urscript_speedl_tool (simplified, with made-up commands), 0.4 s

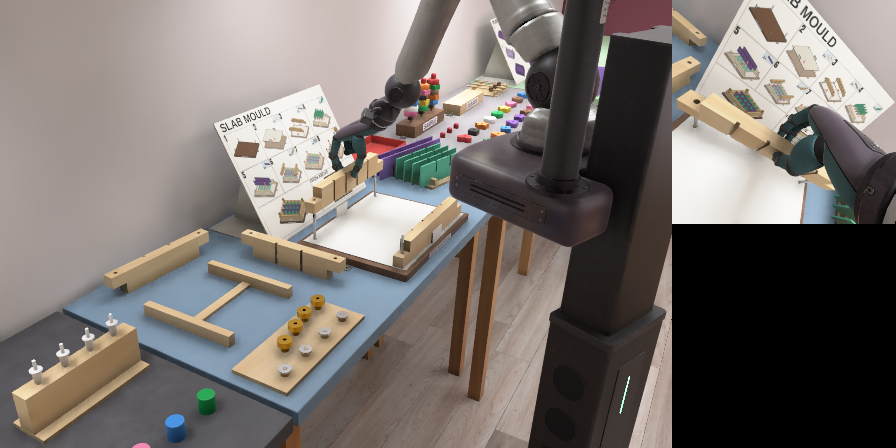R 30 537 1394, -4 100 2, -85 -5 52, 19, tips 15 30 124, 23 64 125, 6 65 125, -10 42 56, -22 41 51. Base. Camera 1524, 0 44 90, 100 -1 0

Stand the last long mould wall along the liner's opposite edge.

speedl(in_tool([-0.001, 0.001, 0.015, 0.00, 0.00, 0.00]), a=5)
rq_move(242)
set_thumb([0.000, 0.000, 0.000])
set_index([0.000, 0.000, 0.000])
set_middle([0.000, 0.000, 0.000])
set_ring([0.000, 0.000, 0.000])
set_little([0.000, 0.000, 0.000])
set_base([0.000, 0.000, 0.000])
